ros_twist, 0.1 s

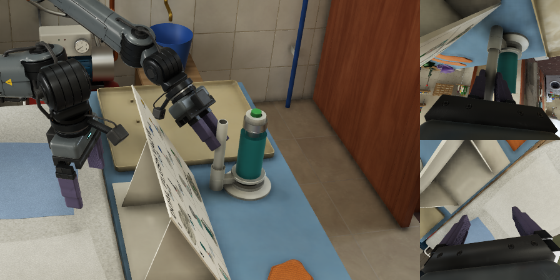R 463 -62 240, 6 13 -99, 37 -92 -10, 94. L 486 334 128, 79 1 -62, -2 100 -1, 23. Base. Camera 1155 -758 1030, -44 69 -58, 81 58 8

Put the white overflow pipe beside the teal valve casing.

right_twist: {linear: {x: 0.000, y: 0.000, z: 0.000}, angular: {x: 0.00, y: 0.00, z: 0.00}}
right_gripper: {position: 0.094}
left_twist: {linear: {x: 0.000, y: 0.000, z: -0.006}, angular: {x: 0.00, y: 0.00, z: 0.00}}
left_gripper: {position: 0.043}
cmd_vel: {linear: {x: 0.000, y: 0.000}, angular: {z: 0.00}}
